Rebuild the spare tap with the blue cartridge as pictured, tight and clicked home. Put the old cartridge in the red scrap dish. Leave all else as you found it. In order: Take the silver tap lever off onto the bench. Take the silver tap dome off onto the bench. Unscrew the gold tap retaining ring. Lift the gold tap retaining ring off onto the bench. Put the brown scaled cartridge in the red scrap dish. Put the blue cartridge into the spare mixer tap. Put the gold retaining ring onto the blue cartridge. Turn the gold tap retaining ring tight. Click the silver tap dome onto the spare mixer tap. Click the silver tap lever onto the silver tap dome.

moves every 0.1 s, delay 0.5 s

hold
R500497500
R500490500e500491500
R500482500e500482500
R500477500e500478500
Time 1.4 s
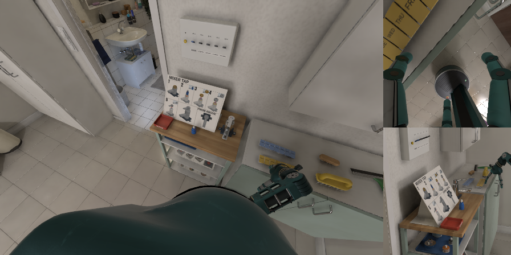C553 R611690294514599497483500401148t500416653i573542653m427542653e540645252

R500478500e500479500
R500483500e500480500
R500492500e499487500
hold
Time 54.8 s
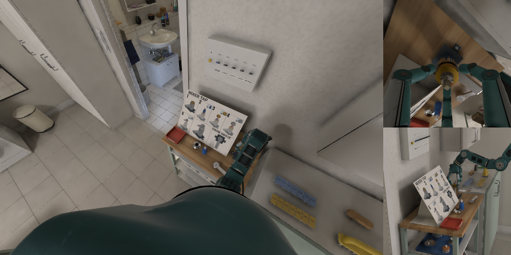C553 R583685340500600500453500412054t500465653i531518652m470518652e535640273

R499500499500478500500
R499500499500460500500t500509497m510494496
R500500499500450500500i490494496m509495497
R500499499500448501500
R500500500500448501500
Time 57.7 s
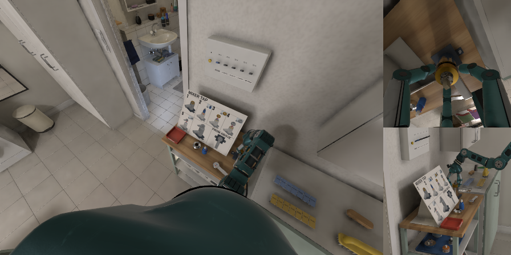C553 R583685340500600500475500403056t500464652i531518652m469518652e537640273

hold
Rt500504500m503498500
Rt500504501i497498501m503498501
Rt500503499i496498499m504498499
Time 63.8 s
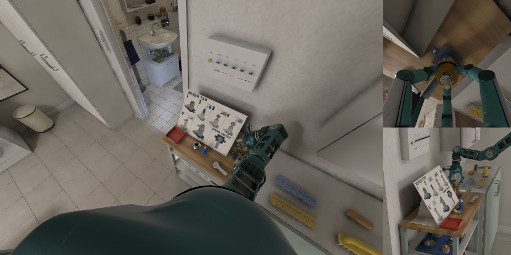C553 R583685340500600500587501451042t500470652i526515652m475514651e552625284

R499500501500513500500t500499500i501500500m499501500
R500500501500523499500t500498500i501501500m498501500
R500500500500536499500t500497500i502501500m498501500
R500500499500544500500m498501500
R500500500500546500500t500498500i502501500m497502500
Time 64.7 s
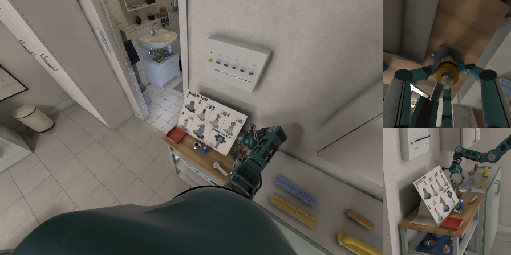C553 R583685340500600500565500424049t500467652i529517652m472516652e548630279

R500500501501536499500
R500500501501518499500i501500500
hold
hold
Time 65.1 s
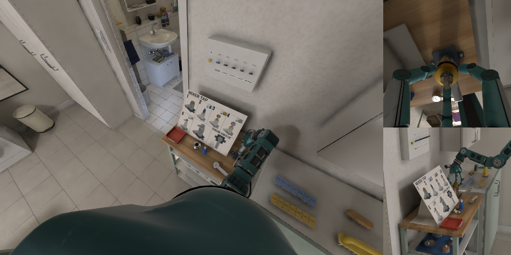C553 R583685340500600499501499400055t500464652i531518652m469518652e540638274

Rt500503500i498499500m503498500
Rt500505500i496498500m505497500
Rt500505500
Rt500504500i496498500m504498500
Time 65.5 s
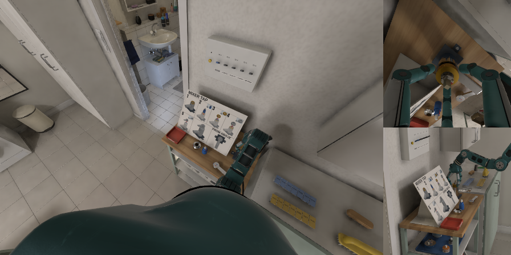C553 R583685340500600501453501412057t500463653i531518652m468518653e535641273

Rt500506498i493496498m508495497
Rt500512496i486492495m515491494
R500500500500497500500t500512496i486492494
R500500500499479500500t500510496i488493495m512493495
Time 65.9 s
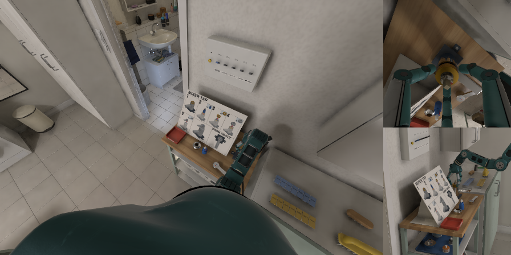C553 R583685340500600500453501412052t500466653i530517652m470517653e535641273

R500499499499459500500t500509497i489494496m510494496
R500499499500450501500t500508498i490494497m509495497
R500500500501448501500
R500500500501448501500
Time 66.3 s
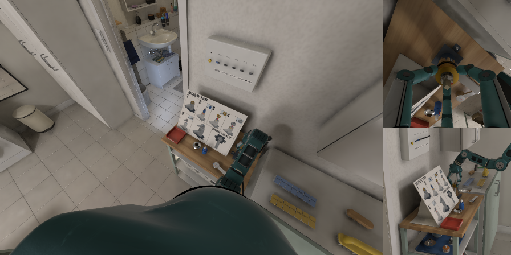C553 R583685340500600500453500411043t500470652i526515652m475514652e535641273

R500500500500449500500t500507498i491494497
R500500500500449500500t500506498i492495497m507496497
R500500500500452501500t500505498i493496498m506497498
R499500500500470501500i494496498m505497498
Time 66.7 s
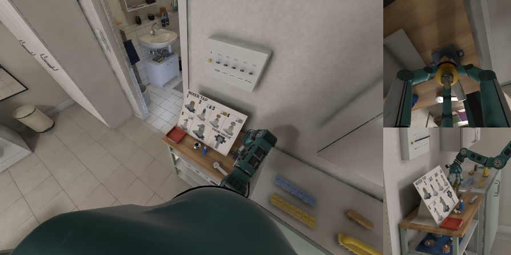C553 R583685340500600499511499401043t500470652i526515652m475514652e539638274

R499499500500489500500i494496498
Ri493495497m507496497
Rt500507498i491494497m508495497
Rt500505499i493496498m506496498
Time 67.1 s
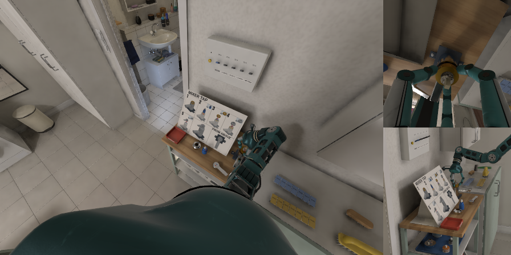C553 R583685340500600500577500436043t500470652i527515652m475515652e549630280

Rt500502499i498498499m502499499
R500500500500502500500t500499500i501500500m499500500
R499500500500509500500t500498500i501501500m499501500
R499499500500517500500t500498500i502501500m498501500
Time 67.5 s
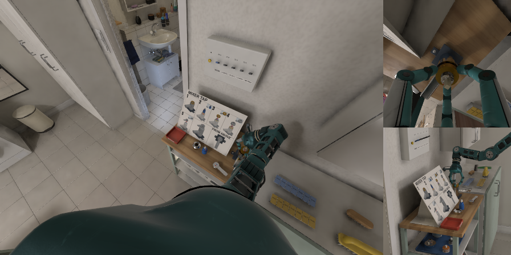C553 R583685340500600501587500451044t500470652i527516652m475515652e552625283

R500500500500530500500t500497500i502501500m498501500
R501500500500541500500t500496500i503502500m497502500
R500500500500545500500m497502500
R499500500500546500500m497502500
R499500500500546499500t500499500
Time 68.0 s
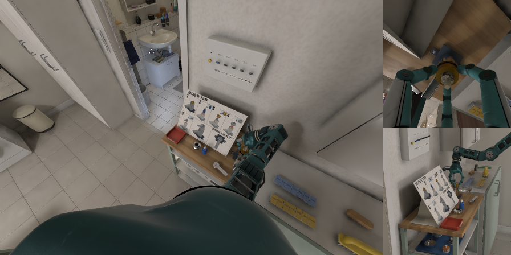C553 R583685340500600500584500446047t500469652i528516652m473515652e551626283

R500500500500546499500
R499500500500547500500
R500500501500544500500
R500500501500527499500
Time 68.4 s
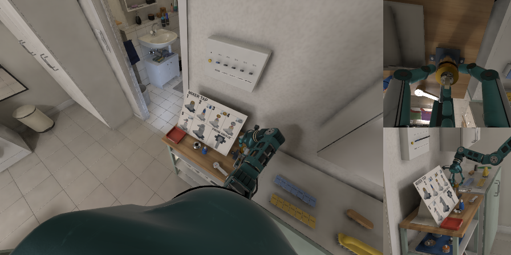C553 R583685340500600500543500410054t500464652i531518652m470517652e545634277

R499500501500509499500
hold
hold
R500500499t500502500i498499500m502499500
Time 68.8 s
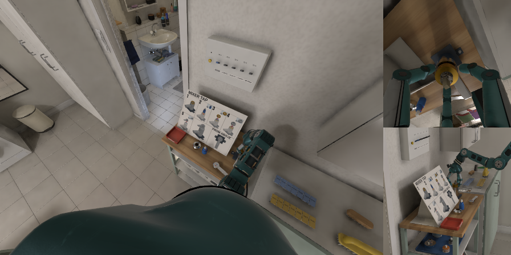C553 R583685340500600500475500403057t500464652i532518652m469518652e537640273

Rt500504500i496498500m504498500
Rt500504500
Rt500504500i496498500m504498500
Rt500503499i495497499m504497499
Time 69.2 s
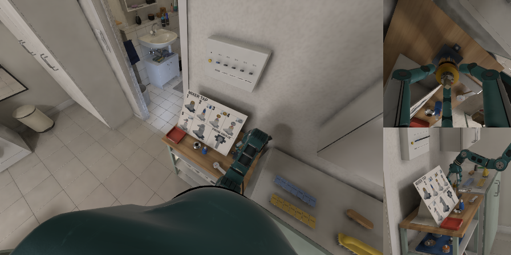C553 R583685340501600500453500412057t500464652i532518652m468518652e535640273

Rt500511496i485492494m514492494
R500500500500497500500t500518493i478487489m521488490
R500500500500479500500i480488490
R500499500500459501500t500515494i481489491
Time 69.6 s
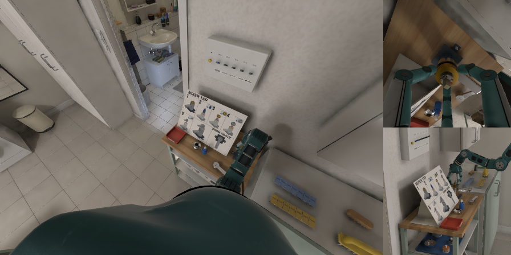C553 R583685340501600500453500412049t500467652i529517652m472516652e535640273

R500499500500450501500t500515495m518490492
R500499500500449500500i481489492
R500499500500448500500t500514495i482489492m517490493
R500499500500448501500
R500500500500449501500t500513495i483490492m516491493
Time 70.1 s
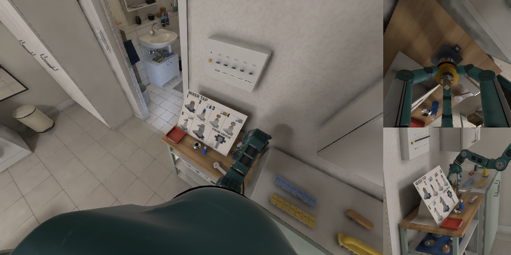C553 R583685340501600499465500406042t500470651i526515651m475514651e536640273

R500500500500452501500i483490493
R499499500501470501500t500512496i484490493
R499499500500490500500
Rm515491494
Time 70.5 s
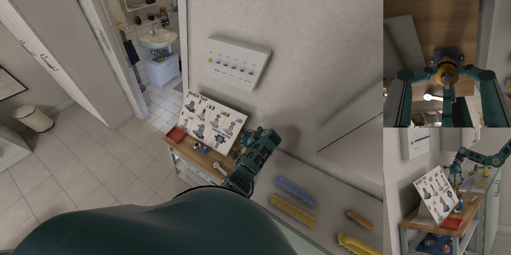C553 R583685340501600499539499408042t500470651i526515651m475514651e544635276

R499499500500500500500
hold
hold
Rt500508498i488493496m511494496
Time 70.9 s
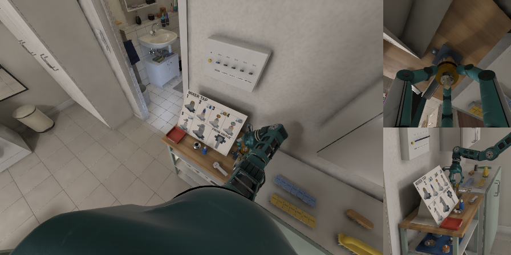C553 R583685340500600500586500450042t500471651i526515651m475514651e552625283

R499499500500502500500t500503499i496498499m504498499
R499499500500509500500t500499500i501500500m499500500
R499500500500517500500
R500500500500530499500t500498500i501501500m499501500
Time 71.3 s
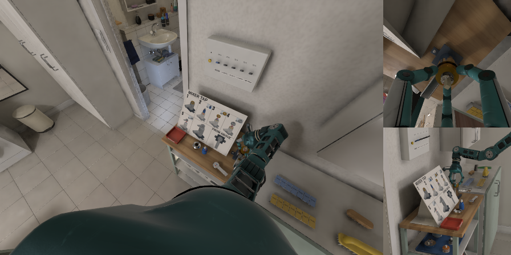C553 R583685340500600500587500451042t500471651i526515651m475515651e552624284

R500500500500541499500t500498500i501501500m498501500
R500500500500545500500t500497500i502501500m497502500
R499500500500546500500m498501500
R499500500500546500500t500498500i502501500m498501500
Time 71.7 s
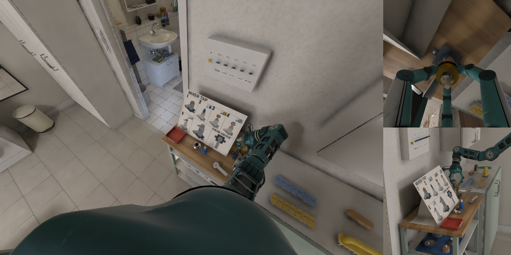C553 R583684340500600500582500443046t500469652i528516652m473515652e551625283

R500500500500547499500t500498500i502501500m498501500
R500500500500547499500
R499500500501543500500
R499500500501527500500m499501500
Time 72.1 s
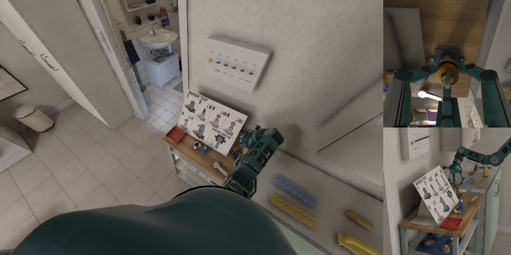C553 R583684340500600500536500407051t500466652i529517652m471517652e545634277

hold
Rt500499500i501500500
R500501500499500500500
hold
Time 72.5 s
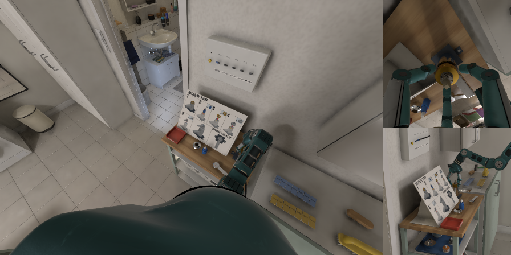C553 R583684340500600500468500405055t500464652i531518652m469518652e537640273

hold
Rt500502500i498499500m502499500
Rt500504500i496498500m503498500
hold
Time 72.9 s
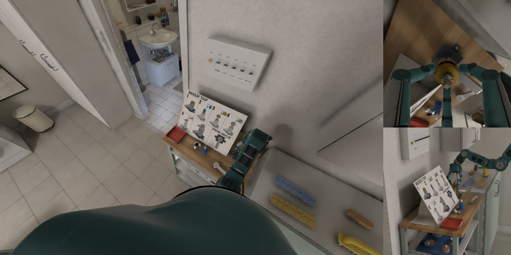C553 R583684340500600500453500412056t500463652i531518652m468518652e535641273

Rt500504500i496498500m503498500
Rt500501500i500500501m501500500
Rt500507498i491495497m509495497
Rt500517494i478488490m521488491
Rt500524490i470483483m529483484
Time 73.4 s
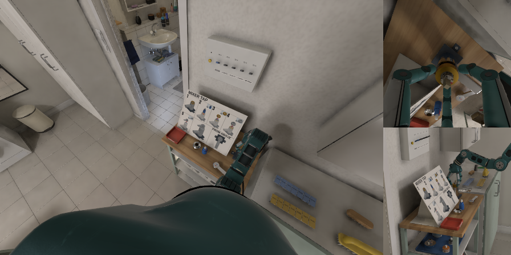C553 R583685340500600500453500412052t500466652i529517652m470517652e535640273

R500499500500497500500t500521492i473485486m526485487
R499499500500479500500t500518493i476486488m523487489
R499499499500459500500t500516494i479488490m520488491
R500499499500450500500t500514495i481489491m518490492
R500500500500448501500t500513495i482489492m517490493
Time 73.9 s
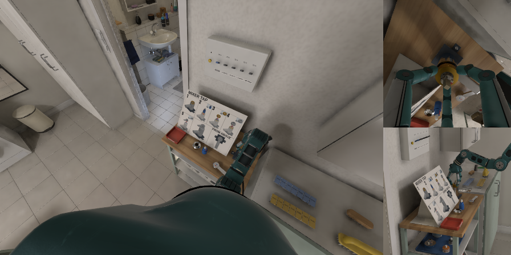C553 R583685340500600500453500412042t500470651i525515652m475515651e535640273

R500500500500448501500i483490493m516491494
R500499500500448500500t500512496i484490493m515491494
R500500500500449500500t500511496i484491493
R500500500500453501500m514492494
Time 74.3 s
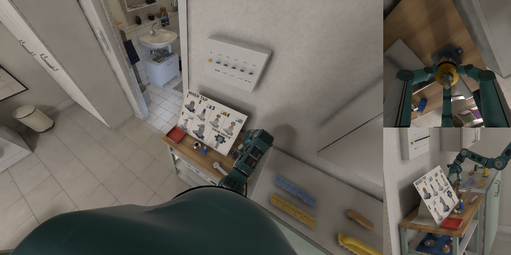C553 R583685340501600500492500400042t500470651i525515652m475514651e537639273

R499499500500470501500i485491494
R499499500500489500500t500510496
R499499500500498500500i486491494
hold
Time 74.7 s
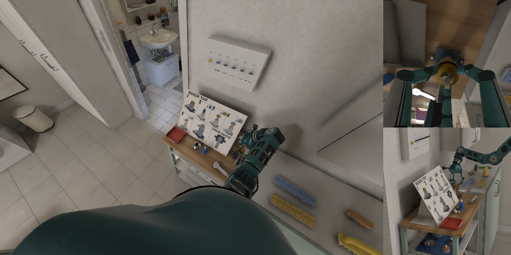C553 R583685340501600500564499423042t500470651i526515652m475515651e546632278

hold
R499500500500501500500t500508498i489493496m510494496
R499500500500503500500t500503499i496498499m504498499
R499499500500509500500t500499500i501500500m499500500
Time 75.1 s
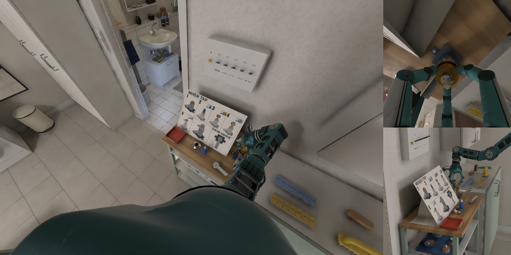C553 R583685340500600500587500451042t500470651i526515652m475515651e552625284

R499499500500517500500t500499500
R500500500500529500500t500498500i501501500m499501500
R501500499500540500500t500497500i501501500m498501500
R500500499500546499500t500497500i502501500m497502500
R499500500500547499500t500498500m498501500
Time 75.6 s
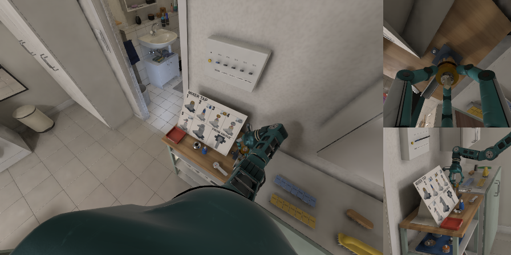C553 R583685340500600500586500449043t500470651i526515652m474515651e552625284

R499500500500546500500t500498500i502501500m498501500
R500500501501546500500t500498501i502501500m498501501
R500500501500546499500t500498501
R499500500500543499500
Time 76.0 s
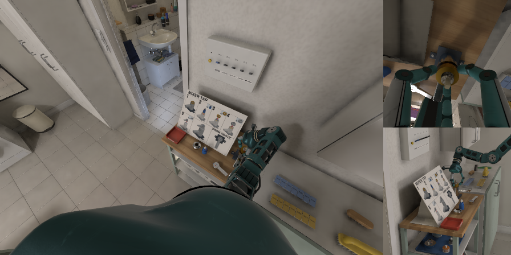C553 R583684340500600500559500419048t500468652i528516652m472516652e547631278

R499500500501527500500
R499500501500510500500
R500500500m499500500
hold
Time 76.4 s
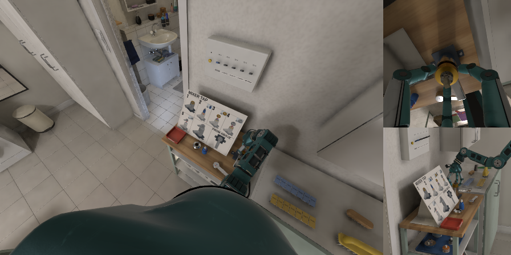C553 R583684340500600500493500400054t500465652i531518652m470517652e539639274

hold
hold
Rt500505500i496498500m505497500
hold
